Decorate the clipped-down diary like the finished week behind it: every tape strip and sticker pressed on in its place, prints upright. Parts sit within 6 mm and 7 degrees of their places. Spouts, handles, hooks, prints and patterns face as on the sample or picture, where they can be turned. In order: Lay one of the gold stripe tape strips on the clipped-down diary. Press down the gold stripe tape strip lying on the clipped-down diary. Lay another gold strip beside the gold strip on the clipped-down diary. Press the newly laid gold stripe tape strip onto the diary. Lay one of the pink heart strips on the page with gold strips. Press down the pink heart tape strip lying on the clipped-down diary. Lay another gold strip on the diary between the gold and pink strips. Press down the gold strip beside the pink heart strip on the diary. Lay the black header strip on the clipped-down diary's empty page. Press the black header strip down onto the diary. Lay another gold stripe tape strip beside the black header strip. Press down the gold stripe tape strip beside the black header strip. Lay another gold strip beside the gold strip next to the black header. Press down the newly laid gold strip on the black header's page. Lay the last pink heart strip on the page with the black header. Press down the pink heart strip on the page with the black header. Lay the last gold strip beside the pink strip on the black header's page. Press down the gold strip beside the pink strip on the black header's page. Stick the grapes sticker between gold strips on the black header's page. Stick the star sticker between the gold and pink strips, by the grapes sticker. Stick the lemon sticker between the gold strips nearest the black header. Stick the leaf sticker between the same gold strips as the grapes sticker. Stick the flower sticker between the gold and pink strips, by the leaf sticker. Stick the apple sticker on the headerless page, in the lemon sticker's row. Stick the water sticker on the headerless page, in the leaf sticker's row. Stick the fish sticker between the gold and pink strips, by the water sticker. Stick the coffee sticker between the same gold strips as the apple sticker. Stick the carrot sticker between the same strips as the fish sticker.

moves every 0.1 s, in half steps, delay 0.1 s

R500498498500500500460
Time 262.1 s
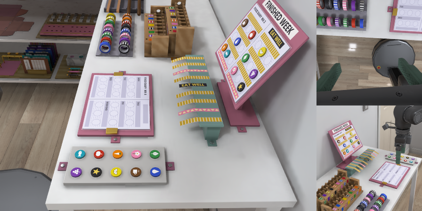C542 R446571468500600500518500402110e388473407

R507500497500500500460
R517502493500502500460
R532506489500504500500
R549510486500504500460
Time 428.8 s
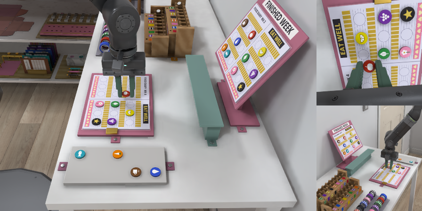C542 R489632409502600500400502497023e439495408

R507508530
R502504514
hold
hold
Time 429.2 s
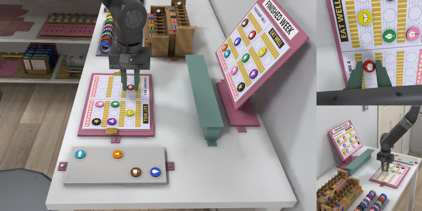C542 R491634416500600500400500497023e440497412

hold
hold
R500498498
R501498496
hold
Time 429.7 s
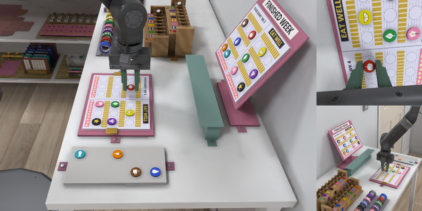C542 R491634416500600500400500497023e440497412

R498500498500500502500
hold
R498498500
R498502500
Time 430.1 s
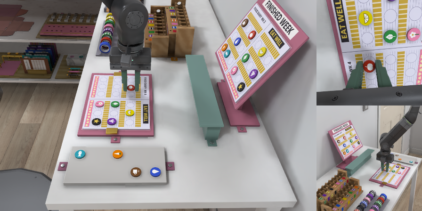C542 R491634416499600500400499497023e441498412

R498512500
R498520502
R498520502
R498514500500500498513
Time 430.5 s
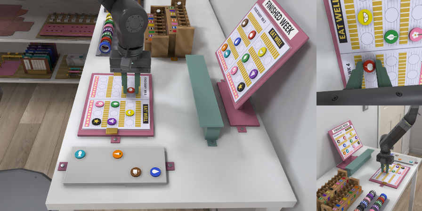C542 R491637416499600500400499497023e442499413

hold
hold
hold
R500496498
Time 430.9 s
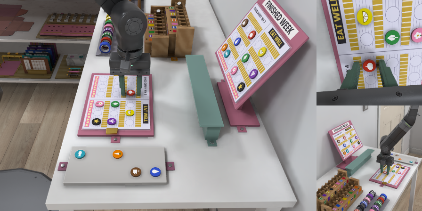C542 R491638416500600500400500497036e443500413

R500486498
R506482499
R516486501500500498500
R524492500501500496500
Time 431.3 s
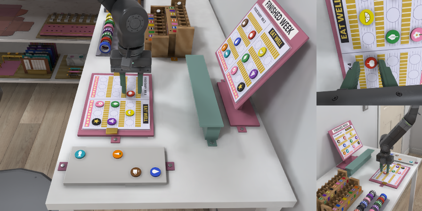C542 R493636416500600500400500497036e442499413

R522500500
R516506501500500498500
R506512499
R500512500
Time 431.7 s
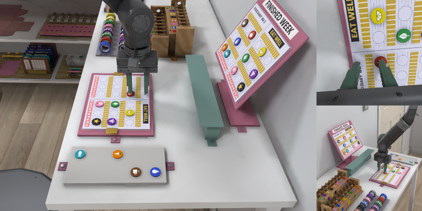C542 R497637416502600500400502497036e444501412

R500510500
R500512500500500500500
R500514500499500506500
R498516500501500508500
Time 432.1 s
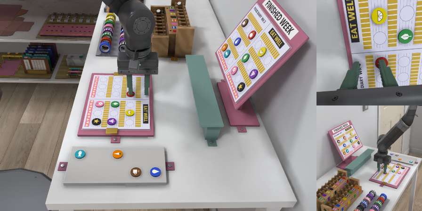C542 R497638416501600500400501497036e445502413

R498516500500500502500
R498514500501500494500
R498514500501500494500
hold
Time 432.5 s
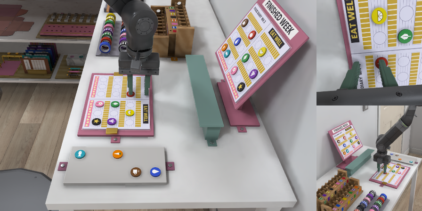C542 R497638416499600500400499497036e446503413

hold
R498498500
R498482498500500498496
R500472488
R502470474
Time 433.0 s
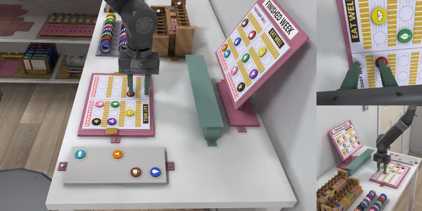C542 R497636416499600500400499497036e445501412

R508478455
R511486437
R511492421
R513494411
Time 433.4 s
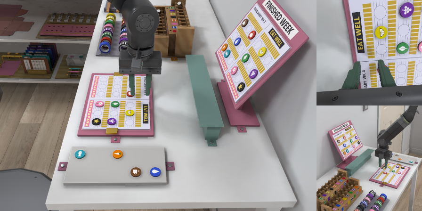C542 R499632407500600500400500497032e444498406

R516496405
R516498405
R516500405
R516502405
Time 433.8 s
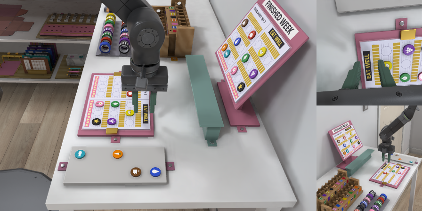C542 R502631387500600501400500497032e447499394

R514502405
R514504407
R516506407
R515506409
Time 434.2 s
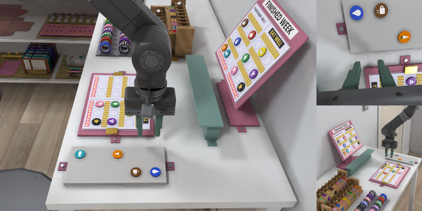C542 R506632367500600501400500497032e450501383

R514506419
R509506435
R507506457
R503508472
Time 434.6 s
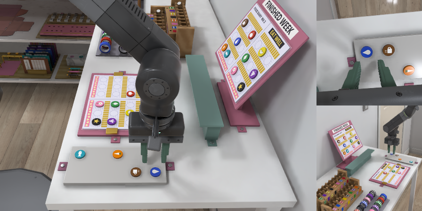C542 R509634349500600501400500496032e453505372

R500504488
hold
hold
hold
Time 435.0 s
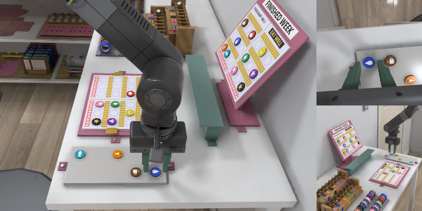C542 R510635345500600500400500497032e454506370

hold
hold
hold
R497498504
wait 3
R500510500
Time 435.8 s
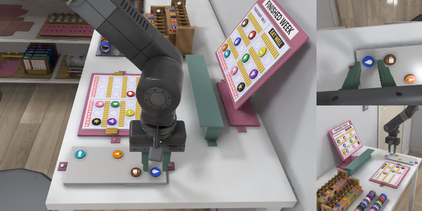C542 R510635346500600500400500497032e454506370

R502520500
R500518500
R498510502
R498504502
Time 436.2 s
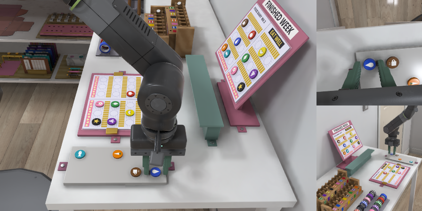C542 R510638345500600500400500497032e456508370

hold
R498498500500500500485
hold
hold
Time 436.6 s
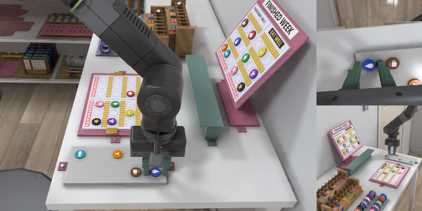C542 R510639345500600500400500497031e456509370

hold
hold
R496498501
R492498501
R489498502499500496500
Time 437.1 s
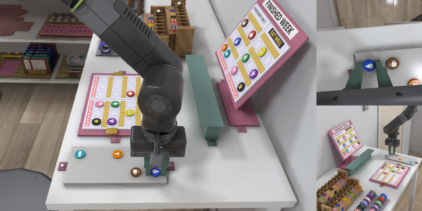C542 R510639345500600500400500497024e456509370

R487498502499500494500
R486496502501500494500
R486496502501500492500
R496496501500500488500
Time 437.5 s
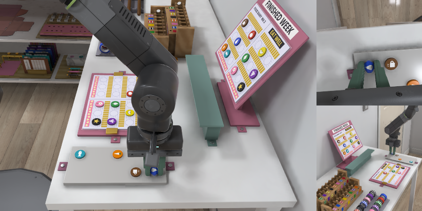C542 R509638345503600500400503497017e455507370

R498496500500500488500
hold
hold
hold
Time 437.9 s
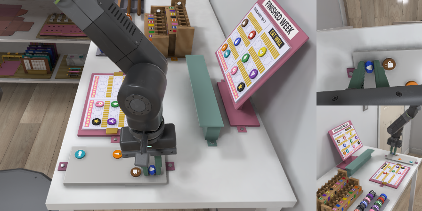C542 R508638345511599500401511497017e453505370

R493482515500500500505
R488466533
R479468553500500502500
R471482572499500504500
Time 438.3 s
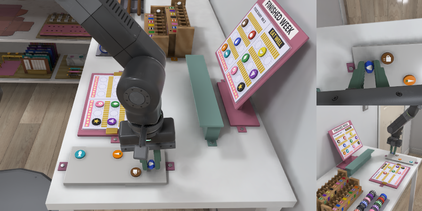C542 R507634348511599500401511497017e450502372

R468490590499500504500
R462494601499500504500
R459496607
R459498607501500504500
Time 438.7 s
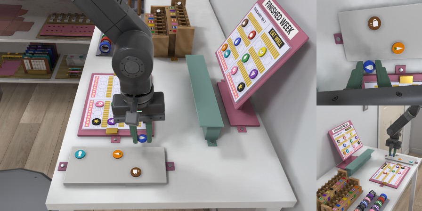C542 R501632367508600500400508497022e446497383

R462500605
R462502605501500504500
R460500605
R460498603499500504500
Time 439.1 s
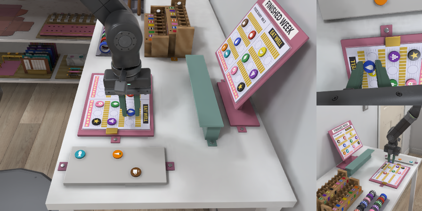C542 R492632390505600500400505497022e442494397

R460500603501500504500
R462502603501500504500
R466502590501500504500
R473504573501500504500
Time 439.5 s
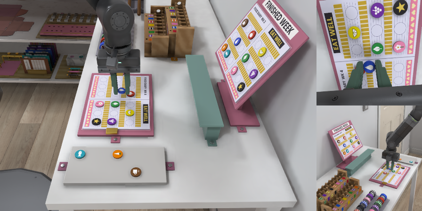C542 R484632413502600500400502497022e436494410

R482506548
R487506530
R494502513
hold
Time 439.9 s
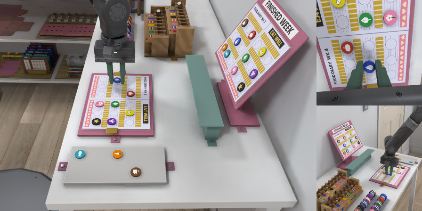C542 R480634425501600500400500497022e434495417

R498498500
hold
hold
R498500498
R498510498500500502500
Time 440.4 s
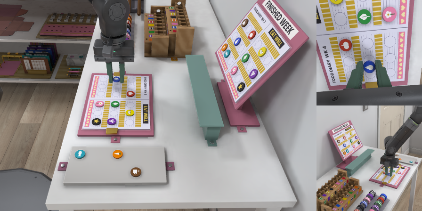C542 R480634425500600500400500497022e434495418

R498520498
R498522498
R498516498500500498514
hold
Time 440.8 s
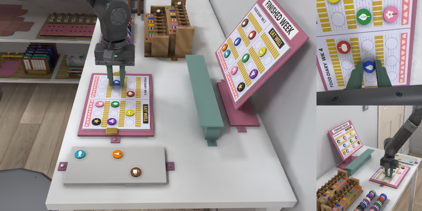C542 R480637425499600500400499497022e436497419

R498502500500500500500
hold
R498498498
R500488498
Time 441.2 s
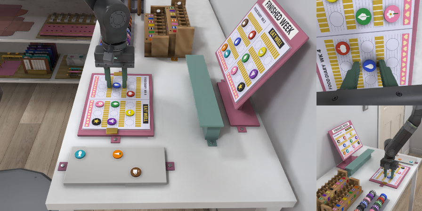C542 R480638425500600500400500497036e437498419

R502482498
R514484500500500498500
R524490500501500496500
R524498500501500496500
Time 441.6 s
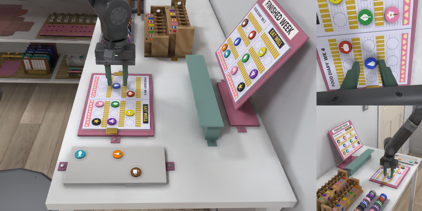C542 R481636425500600500400500497036e436496418

R518504499
R510510500
R500512498
R498512498
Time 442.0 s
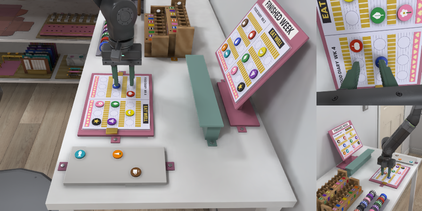C542 R485637425502600500400502497036e438498418

R498510498
R498514498499500504500
R498516498499500508500
R498516498499500504500
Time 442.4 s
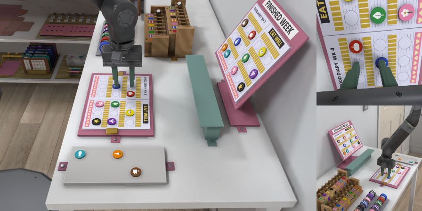C542 R485638425500600500400500497036e439499419

R498516498501500496500
hold
hold
hold
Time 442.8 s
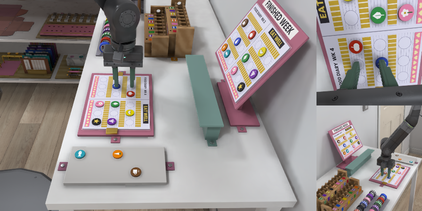C542 R485638425499600500400499497036e440499419

R498498498
R497482495500500498496
R494472485
R489470472
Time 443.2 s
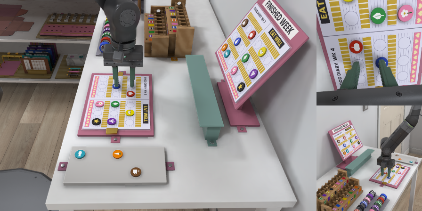C542 R485636425499600500400499497036e438498418

R484478451
R477484431
R472490412
R468494399
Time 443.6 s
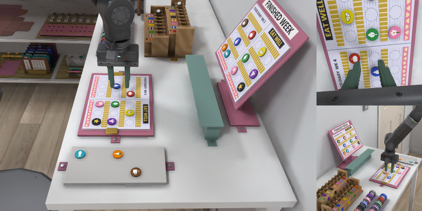C542 R482632415500600500400500497032e435493411

R467498393
R467500393
R466502393
R466504393
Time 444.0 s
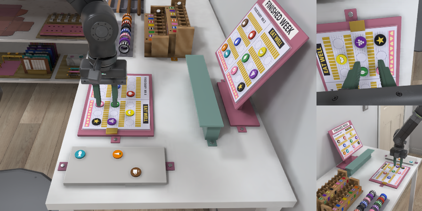C542 R476631392500600501400500497032e435490398

R468506393
R467506397
R471506410
R476508427
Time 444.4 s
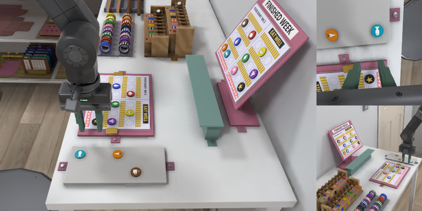C542 R469633369500600501400500497032e436489384

R484508449
R489508468
R494504487
R496502497
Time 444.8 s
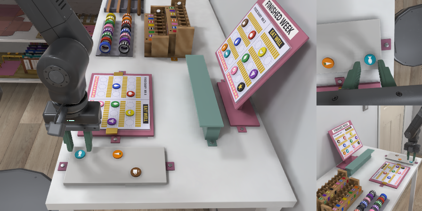C542 R465634357500600501400500497032e437490376

hold
hold
R498510502
R498520502
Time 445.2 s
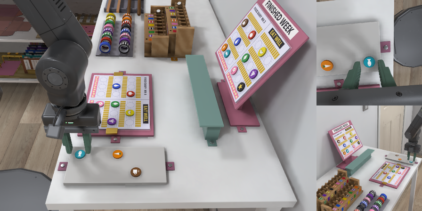C542 R465635357500600500400500497032e437490376

R500518500
R500510500
R498504500
hold
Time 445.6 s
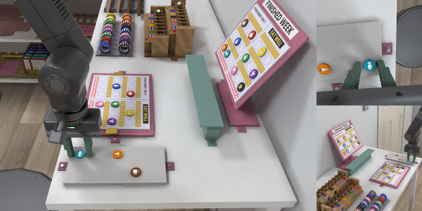C542 R465638357500600500400500497032e440492376

hold
R498498502498500500484
hold
hold
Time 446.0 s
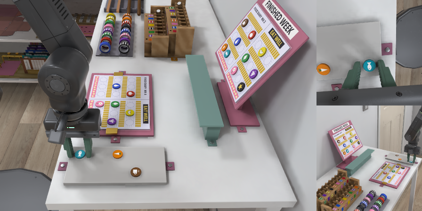C542 R465638357500600500400500497032e441493376

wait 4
R496500499
R492498499
R490498500501500496500
R488498500501500494500
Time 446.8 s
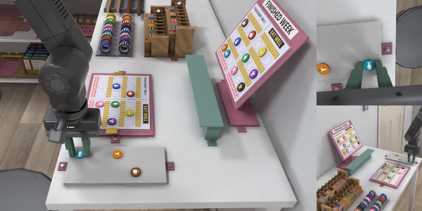C542 R465638357500600500400500497024e440492376

R492496499501500492500
R496498499499500494500
R498498502
R500498502500500498500
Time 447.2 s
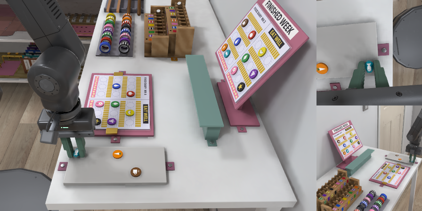C542 R463638357504600500400504497017e439491375

hold
hold
R500480514500500500506
R501464531
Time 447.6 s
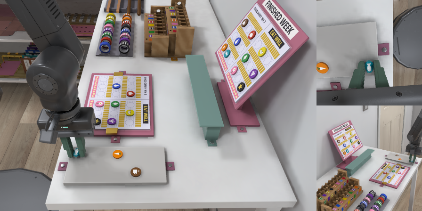C542 R463638357505600500400505497017e439491375

R501468553
R502482571500500502500
R505490588
R507496601502500502500
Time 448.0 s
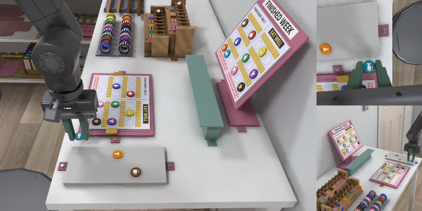C542 R464632367505600500400505497023e433487383

R507498605502500502500
R507500605500500502500
R507500605500500502500
R507502605502500502500
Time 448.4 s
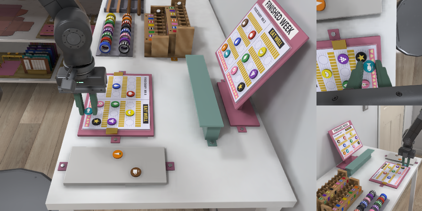C542 R466632389503600499400503497023e431487398

R508502605
R507500601502500502500
R505502588
R504504572502500502500
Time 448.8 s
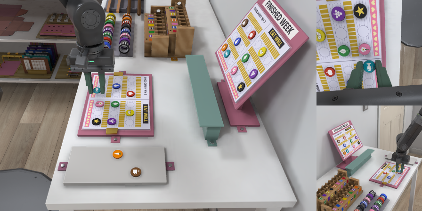C542 R468632412501600499400501497023e429489411

R504506549
R501506531
R500504514
hold
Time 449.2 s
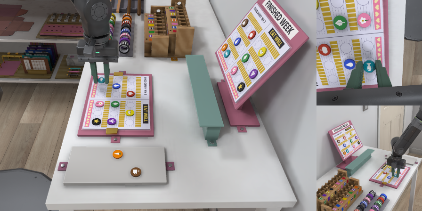C542 R468634424500600500400500497023e429491418

hold
hold
hold
R499498496
hold
